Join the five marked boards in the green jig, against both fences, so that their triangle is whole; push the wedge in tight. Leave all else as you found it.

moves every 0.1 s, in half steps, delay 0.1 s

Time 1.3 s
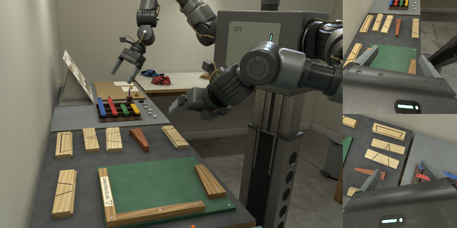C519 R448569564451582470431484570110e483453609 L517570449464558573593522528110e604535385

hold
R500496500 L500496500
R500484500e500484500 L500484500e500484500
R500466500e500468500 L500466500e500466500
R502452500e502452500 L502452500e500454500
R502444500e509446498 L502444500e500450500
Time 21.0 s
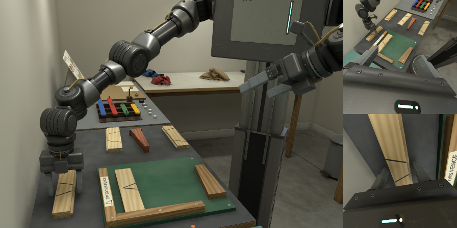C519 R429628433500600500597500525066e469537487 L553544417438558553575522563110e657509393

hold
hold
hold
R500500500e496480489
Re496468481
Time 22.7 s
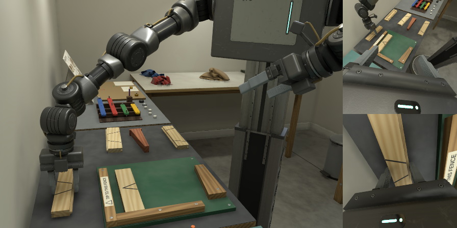C519 R429626433500600500597500525049e467531484 L552544417438558553575522563110e657509393

R502454498500486500500e485496513
R504462499500472498500e488506516
R507472497500454498500e493510515
R510482494500440498500
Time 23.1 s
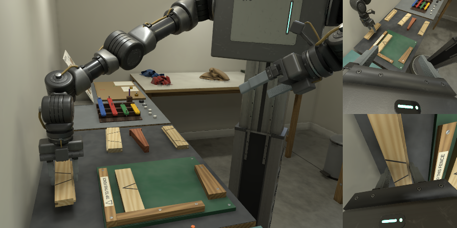C519 R429618433500600500592500538049e465530486 L553544417438558553575522563110e657509393

R515488495500432500500
R520488494498430500500
R527490500500430500500
R531492501500432500500
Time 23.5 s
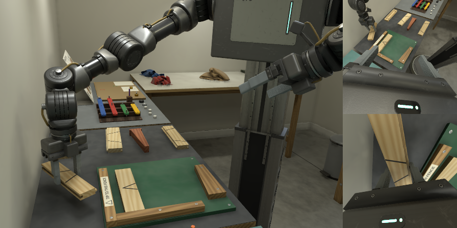C519 R433615432500600500564500577049e464531487 L552544417438558553575522563110e657509393

R531494501500432500500
R527492500500432500500
R523492499500430498500
R521494499500430498500
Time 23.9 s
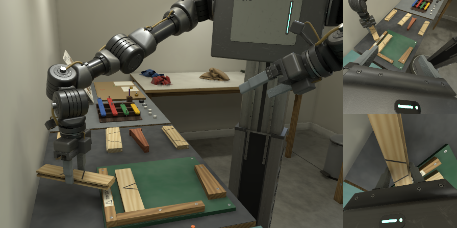C519 R439614432499600500520500598049e465533488 L552544417438558553575522563110e657509393

R523496497500430500500
R529498498500432500500
R536498502500432500500
R542498504498434500500
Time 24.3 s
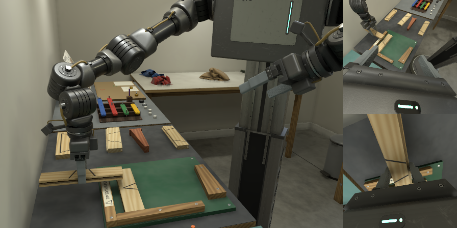C519 R444614431500600500471500596049e465534488 L552544417438558553575522563110e657509393

R540498503498444500500e494504509
R532500503500460500500e485482505
R525500506502472498500e483474502
R523502507500476498500e487488505
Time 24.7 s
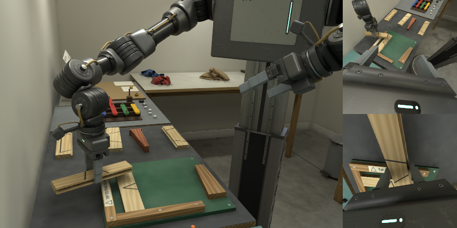C519 R451614432499600500439500579049e464535490 L552544417438558553575522563110e657509393

R521500505500476498500e490492506
R529500507500468500500e492498508
R550500507500450500500e491498510
R567504511500436500500e490496510
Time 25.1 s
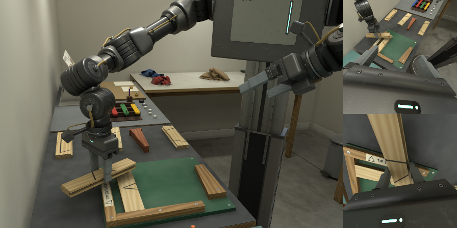C519 R457614433500600500423500564049e462533491 L552544417438558553575522563110e657509393

R573504513500432500500e487486505
R577504514500430500500e488478497
R581506514500432498500e495482493
R580508516500434498500e502492490
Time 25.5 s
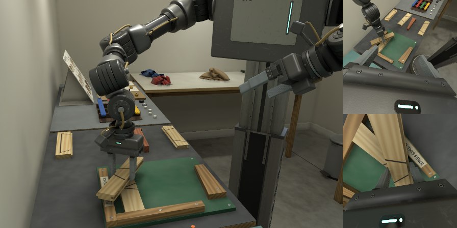C519 R472615436499600500402499520049e460531492 L553544417438558553575522563110e657509393

R578508516500436498500e506488485
R565504513500446500500e505476479
R547502509500460500500e505472479
R530502505500476500500e504480484
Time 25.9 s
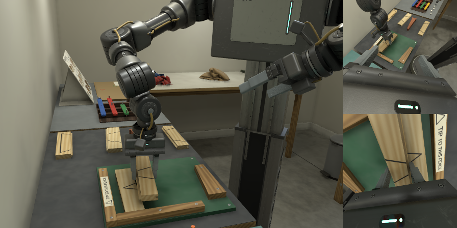C519 R487617439500600500403500478049e460528489 L552544417438558553575522563110e657509393

R512500503500490498500e500484490
R502500500e497486493
Re499488494
hold
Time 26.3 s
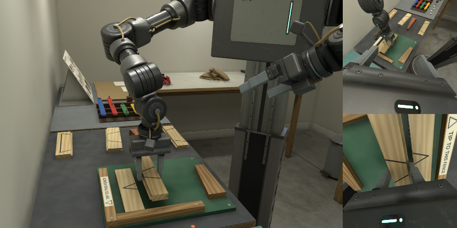C519 R489617440500600500404500471049e461524487 L552544417438558553575522563110e657509393

hold
hold
R502498500
hold
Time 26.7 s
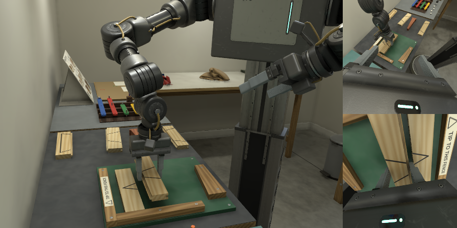C519 R489617440500600500404500471049e461523486 L553544417438558553575522563110e657509393

R500500500498500500500
R500500500492500498500
R495498505486500497500
R484496515482500496500
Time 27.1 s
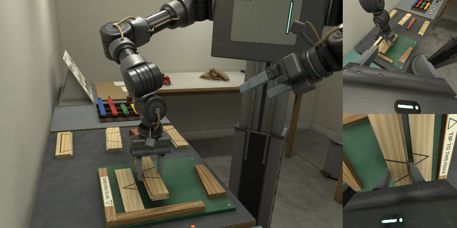C519 R490617439501600497404500471049e460523488 L553544417438558553575522563110e657509393

R471496530483500494500
R456498549489500495500
R443500563494500499500
R437500568
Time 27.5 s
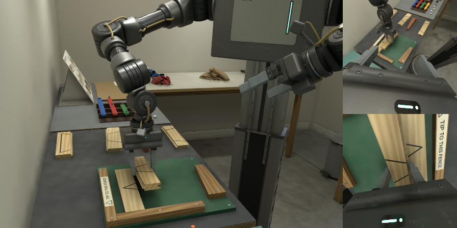C519 R483617447504599487404500471049e451524500 L552544417438558553575522563110e657509393

R435500569
R435498569
R434500571
R432500571e470474577
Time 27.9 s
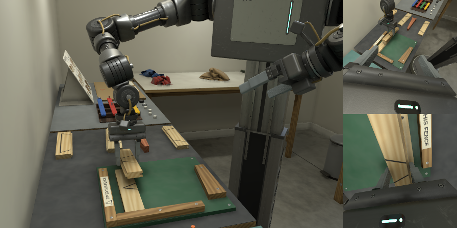C519 R469617461504599487404500470049e442521517 L553544417438558553575522563110e657509393

R433500569e475474574
R433498569
R434500571
R434500571
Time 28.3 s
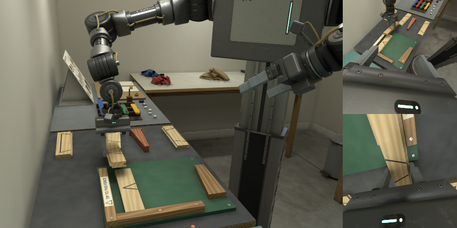C519 R455617475504599487404500470049e437517533 L552544417438558553575522563110e657509393

R435498569
R435498569
R432500571
R434500571
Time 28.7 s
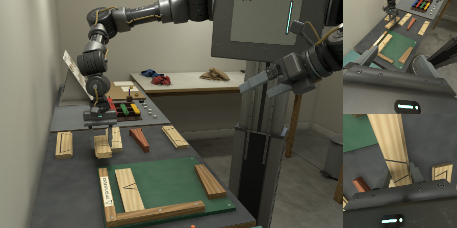C519 R442617490504599487404500470049e435513547 L552544418438558553575522563110e657509393

R438502566
R446504555
R460512542
R478520524
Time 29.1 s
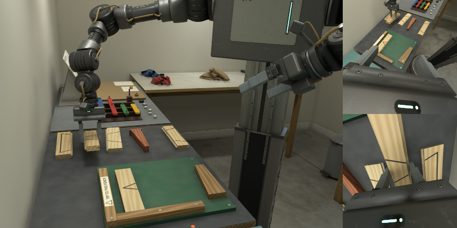C519 R429617502504599487404500470049e435510558 L552544418438558553575522563110e657509393

R491526510
R498528502
R500528500
R500526500
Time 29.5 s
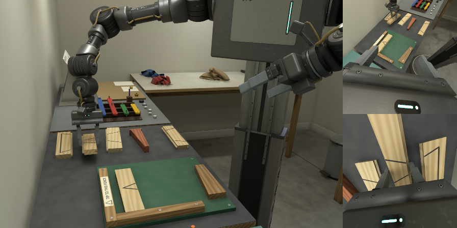C519 R427623505504599487404500470049e435512558 L552544417438558553575522563110e657509393

R502522500
R502516500
R500510500
hold
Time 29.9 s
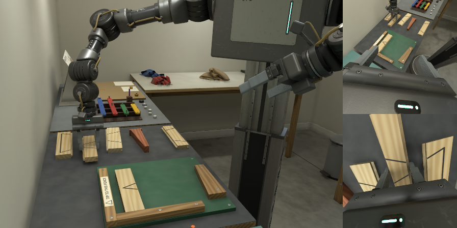C519 R427627505504599487405500470049e436514556 L553544417438558553575522563110e657509393

R500502500
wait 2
R502500500498500498517
R502498500
R500498500498500500500
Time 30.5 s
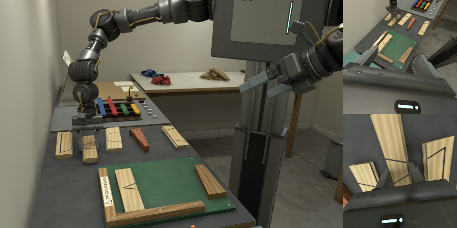C519 R427627505504599488405500470050e436515556 L552544417438558553575522563110e657509393

hold
R500490500
R500480500
R500466500
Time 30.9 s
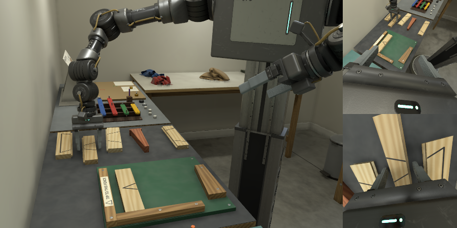C519 R427626505504599487405500470066e436514557 L552544417438558553575522563110e657509393

R500458500
R500462500
R500474500
R500486498
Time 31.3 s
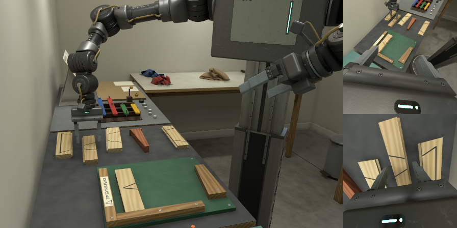C519 R427619505504599487404500470066e435510560 L553544418438558553575522563110e657509393

hold
hold
hold
hold
R502506502
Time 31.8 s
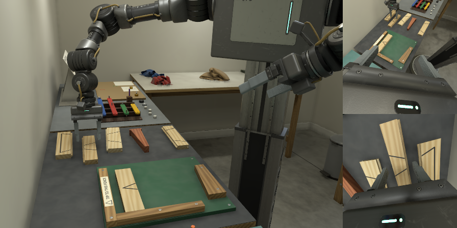C519 R427618504504599487404500470066e435509560 L552544417438558553575522563110e657509393

R502514500
R502526500
R502536500e500512482
R500538502
